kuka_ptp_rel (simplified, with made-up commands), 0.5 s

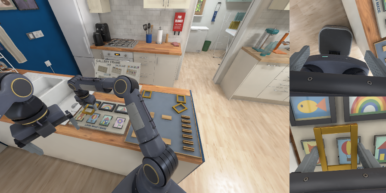R joints 5 52 25 57 -42 77 82, 636 -196 91, 8 -2 -100, -88 -47 -7, 74. L joints -48 24 -5 80 -13 91 44, 378 -6 281, 0 0 -100, 0 -100 0, 110. Torso joints 535. Base. Head -50 42. Camera 27 -65 646, 47 -57 -67, -77 -64 0

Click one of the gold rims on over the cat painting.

R: PTP_REL {A1 -7.78, A2 11.94, A3 -1.96, A4 -15.17, A5 -0.68, A6 2.22, A7 0.56}
R: GRIP(62.0)
L: PTP_REL {A1 -0.05, A2 -0.05, A3 0.01, A4 0.06, A5 -0.01, A6 -0.01, A7 0.05}
